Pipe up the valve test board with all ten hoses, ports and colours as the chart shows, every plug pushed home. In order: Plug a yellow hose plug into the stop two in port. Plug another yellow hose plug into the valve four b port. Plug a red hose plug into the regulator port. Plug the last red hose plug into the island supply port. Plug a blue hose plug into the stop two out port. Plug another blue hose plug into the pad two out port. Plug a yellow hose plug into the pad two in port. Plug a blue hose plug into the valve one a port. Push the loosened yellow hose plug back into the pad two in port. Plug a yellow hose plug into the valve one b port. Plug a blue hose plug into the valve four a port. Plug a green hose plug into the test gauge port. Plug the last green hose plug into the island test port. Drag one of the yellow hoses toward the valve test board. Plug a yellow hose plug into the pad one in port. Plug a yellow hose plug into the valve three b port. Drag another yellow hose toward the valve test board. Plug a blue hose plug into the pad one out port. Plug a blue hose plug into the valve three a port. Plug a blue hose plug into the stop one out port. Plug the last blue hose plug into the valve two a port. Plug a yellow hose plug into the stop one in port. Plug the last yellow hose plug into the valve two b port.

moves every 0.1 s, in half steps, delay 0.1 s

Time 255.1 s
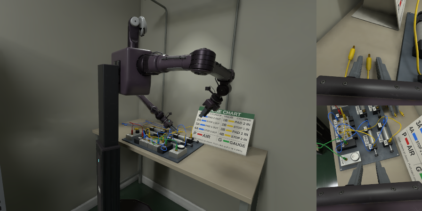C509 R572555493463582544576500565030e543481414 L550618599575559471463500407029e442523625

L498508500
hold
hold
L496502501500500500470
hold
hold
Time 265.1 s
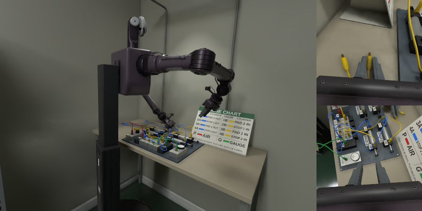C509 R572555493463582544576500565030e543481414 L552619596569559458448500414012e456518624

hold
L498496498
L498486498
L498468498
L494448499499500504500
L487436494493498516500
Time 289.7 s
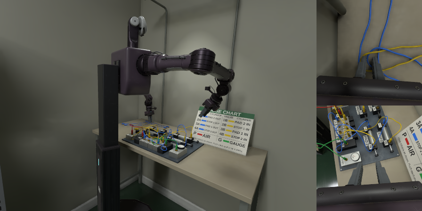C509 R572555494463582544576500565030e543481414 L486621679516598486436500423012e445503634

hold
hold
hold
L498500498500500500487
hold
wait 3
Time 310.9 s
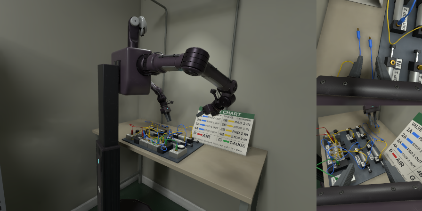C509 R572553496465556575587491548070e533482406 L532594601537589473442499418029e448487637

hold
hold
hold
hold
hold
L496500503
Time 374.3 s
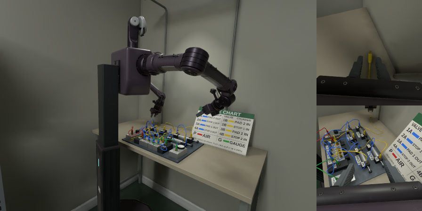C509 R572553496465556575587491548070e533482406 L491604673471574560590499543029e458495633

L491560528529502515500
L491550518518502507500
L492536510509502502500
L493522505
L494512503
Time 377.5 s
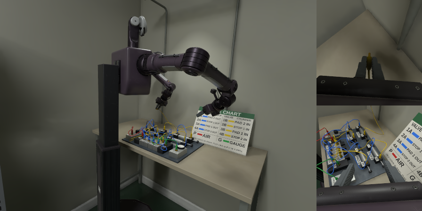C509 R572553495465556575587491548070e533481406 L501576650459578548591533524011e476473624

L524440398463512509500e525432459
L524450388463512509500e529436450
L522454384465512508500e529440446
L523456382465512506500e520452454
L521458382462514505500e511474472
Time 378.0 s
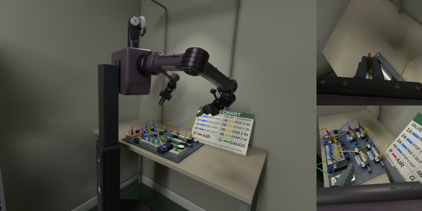C509 R572553496465556575587490548070e533482406 L509558619456586524589546498011e481453613

L521458382462514503500e507490484
L520462385462514501500
L516470385462514501500
L508492387463514499500
L494526389463514497500
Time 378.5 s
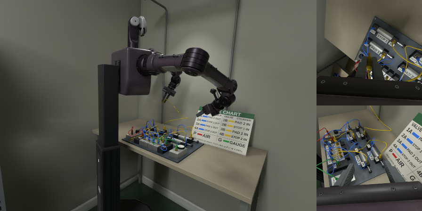C509 R572553496465556575587490548070e533482406 L515549587456590499586542471011e483449609

L481554396462514495500
L474568401462514495500
L472574401462512493500
L471576400462512491500e509570517
L472574401463512488500
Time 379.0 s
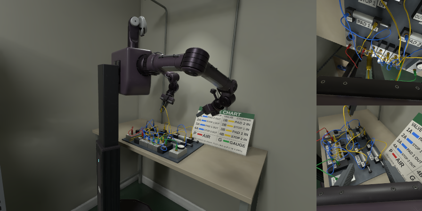C509 R572553496465556575587490548070e533482406 L510565559458587475582524448011e484463615

L472574403465512488500
L474574413470510489500
L478572435478508490500
L482570457486504492500
L485568476
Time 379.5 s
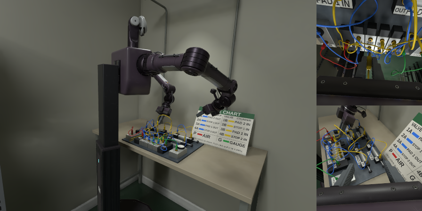C509 R572553495465556575587491548070e533481406 L504583538462582457577503437011e487482615

L485560486498500498500
L484550489
L483536487
L481522485
L481512487e506506491
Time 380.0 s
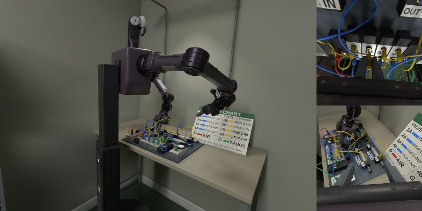C509 R572553496465556575587490548070e533481406 L500599533463581455577500436011e489494611

L484508491
L491502494
hold
hold
hold
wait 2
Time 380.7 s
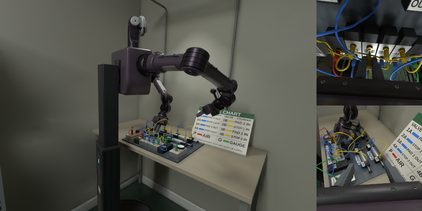C509 R572553496465556575587491548070e533481406 L497600531463581455577500436011e489495610

hold
L496500503
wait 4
L496504499
L496508499
L496510501
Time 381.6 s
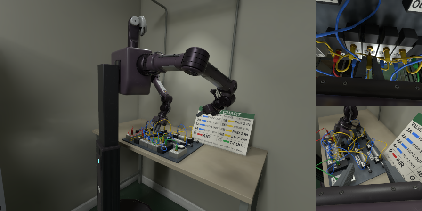C509 R572553496465556575587490548070e533481406 L497601531463581455577500436011e489495610

L498510500
L498510500
L498510500
L496510501
L498512502
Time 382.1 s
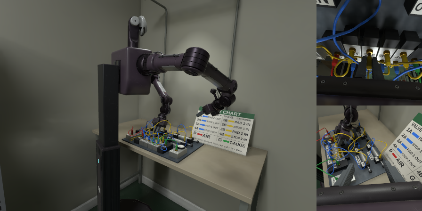C509 R572553496465556575587490548070e533481406 L497604531463581455577500436011e489497609

L498514502
L498514502
L498516502
L498520502
L498522502
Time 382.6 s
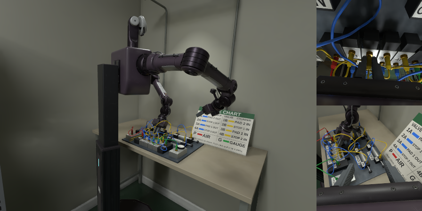C509 R572553496465556575587490548070e534481406 L497606531462580454577500436011e490498608

L498520502
L498524502
L498500500502500498500
hold
hold
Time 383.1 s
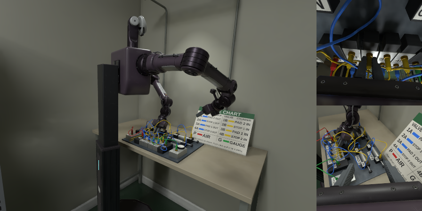C509 R572553495465556575587491548070e534481406 L497606531462580454577500436011e489499608

hold
hold
hold
L498506502504498497500
L498512502
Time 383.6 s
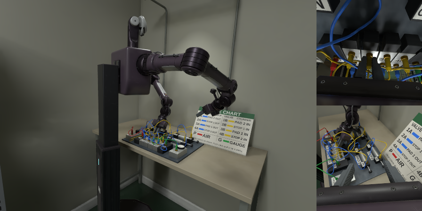C509 R572553496465556575587490548070e533481406 L497606531462580454577500436011e490499608

L498510502
L498508502502500498513
hold
hold
hold
hold
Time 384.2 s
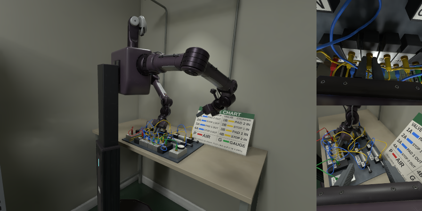C509 R572553496465556575587491548070e534481406 L497606531462580454577500436011e489499608

L496500499
L496496501
L499490504
L504482509
L507468517
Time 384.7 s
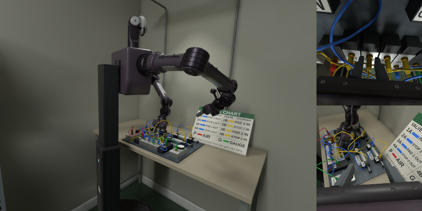C509 R572553496465556575587490548070e533481406 L497607531463581455577500436024e489499608

L504454524
L496442531
L484436537
L473434540
L463434541e463446541
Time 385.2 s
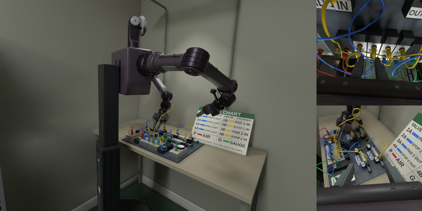C509 R572553496465556575587491548070e533481406 L498595537463581455577500436024e485490616

L457434544
L455434545
L455432543
L457430540
L460434536
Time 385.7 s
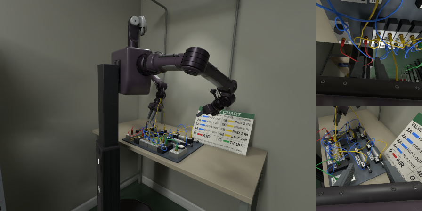C509 R572553496465556575587491548070e534481406 L487575550463581455577500436024e470475628

L465444531
L477462520
L488480510
hold
hold
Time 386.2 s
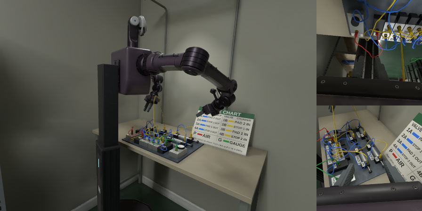C509 R572553496465556575587491548070e534481406 L479563557462581455577501436024e458468633

hold
hold
L487498504500498498500e492492501
L475504509501494504500
L457512512502492510500
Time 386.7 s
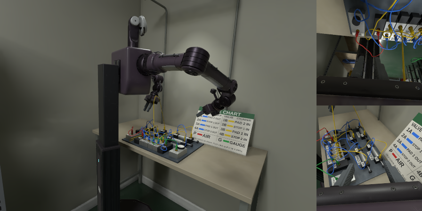C509 R572553496465556575587490548070e533481406 L478563557460580456577503436024e459467633

L440520515501490516500e472528513
L430524519502490520500e463546519
L428522519504490520500e458550516
L428520519504492520500e464536513
L426518520504492520500
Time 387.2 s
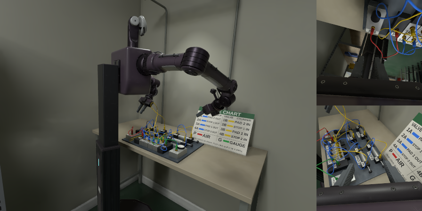C509 R572553496465556575587491548070e534481406 L465568561453575454581515443024e450476637

L428516519504490520500
L428516519504492520500e465520506
L428520519504492520500e462528505
L430524519504492520500e466528502
L434530518504492520500
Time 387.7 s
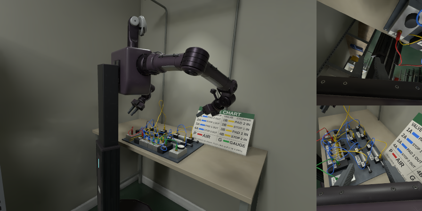C509 R572553495465556575587491548070e534481406 L444573566443566451580534451024e439482639

L438534515504492520500
L446532514503492518500
L457528512503494514500
L473518507501496508500e489522498
L488508502e487520498
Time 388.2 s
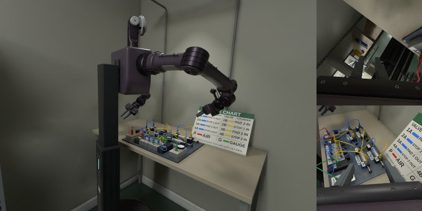C509 R572553496465556575587491548070e534481406 L429582570436556448577549458024e434488638

L494502501500500502500e500506500
Le504502499
hold
hold
hold
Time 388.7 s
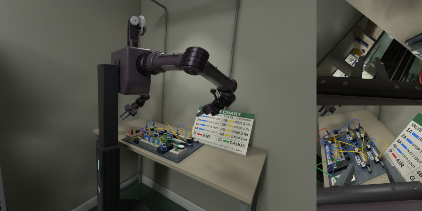C509 R572553496465556575587490548070e534481406 L428583571435555448576550459024e433491638

hold
R496498501500500500540 L508478501510496500500
L525454502523488502500
L548432505537478503500
L569420508550472505540
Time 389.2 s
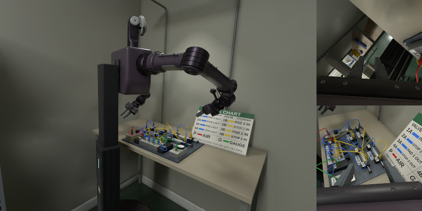C509 R572553496465556575587491548070e534481406 L430578571437559450577554466024e430488638

L585418511556466504540e523438504
L594420511555460502540e540420499
L596424511553456502540e551414491
L594430511553454500540e556414484
L594436511550452497540e553412476
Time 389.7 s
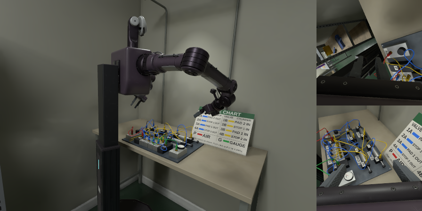C509 R572553496465556575587491548110e534481406 L454557574450579466577559523035e435470638

L594438511548452493540e548418471
L594440511547450489540e544418463
L596440511545448488531e541414456
R498498500 L596438513540446485500e536422451
L594438513538446483500e531430448
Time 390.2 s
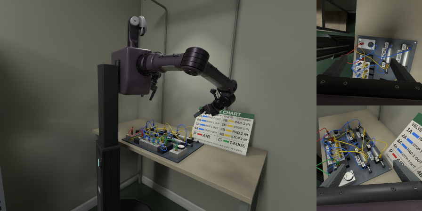C509 R572553496465556575587491548110e534481406 L481539577467594487555530578107e448446629

L582442513532452484500e525436447
L565450510525460483500e517444448
L540466507516474489500e510462464
L515484503507488495500e504480479
L501496504e502492491
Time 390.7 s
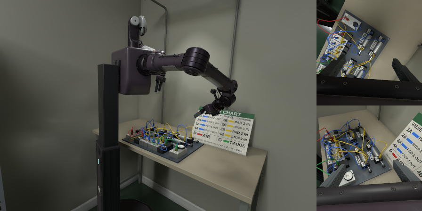C509 R572553496465556575587491548110e534481406 L502525580483598503521501598109e453430616

hold
hold
hold
hold
hold
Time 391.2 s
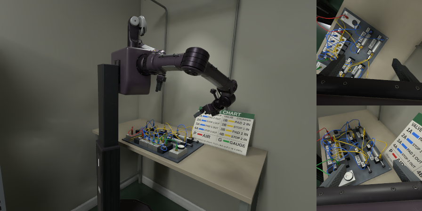C509 R572553496465556575587491548110e534481406 L502525581484599504520500598109e452429615

hold
R494498501 L496500499
hold
hold
L496498501
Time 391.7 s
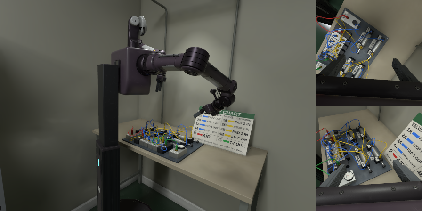C509 R572553496465556575587491548110e534481406 L502525580484599504520500598109e453429615

hold
hold
hold
hold
hold
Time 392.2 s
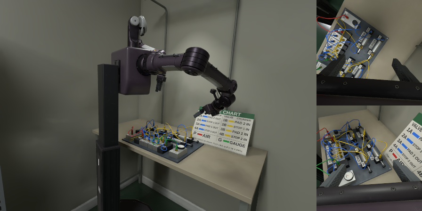C509 R572553496465556575587491548110e534481406 L502525580484599504520500598109e452429615

hold
hold
hold
hold
hold
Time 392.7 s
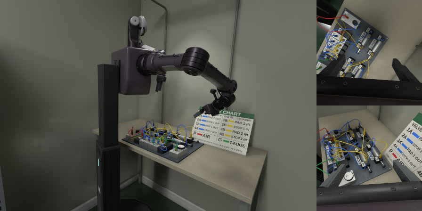C509 R572553496465556575587491548110e534481406 L502525580484599504520500598109e452429615

done
